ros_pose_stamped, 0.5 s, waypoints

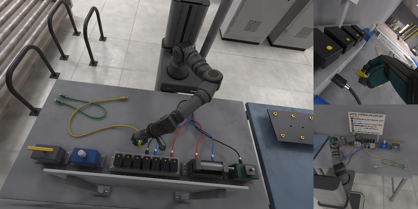R 564 -186 56, 13 0 -99, -4 -100 0, 10, tips 12 28 104, 20 51 105, 5 52 105. Base. Camera 805 -171 825, -52 6 -85, -7 99 11
pose: {position: {x: 0.5641, y: -0.1857, z: 0.0557}, orientation: {x: -0.998, y: 0.018, z: -0.067, w: 0.000}}
gripper: {position: 0.0105}
thumb: {thumb_x: 0.0120, thumb_y: 0.0283, thumb_z: 0.1041}
index: {index_x: 0.0198, index_y: 0.0510, index_z: 0.1046}
middle: {middle_x: 0.0048, middle_y: 0.0519, middle_z: 0.1045}
base: {forward: 0.0000, left: 0.0000, turn_left: 0.000}

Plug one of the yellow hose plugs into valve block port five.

pose: {position: {x: 0.5879, y: -0.1846, z: 0.0542}, orientation: {x: -0.997, y: 0.025, z: -0.070, w: 0.001}}
gripper: {position: 0.0000}
thumb: {thumb_x: 0.0154, thumb_y: 0.0474, thumb_z: 0.0971}
index: {index_x: 0.0184, index_y: 0.0420, index_z: 0.1013}
middle: {middle_x: 0.0045, middle_y: 0.0426, middle_z: 0.1002}
base: {forward: -0.0001, left: -0.0002, turn_left: 0.000}
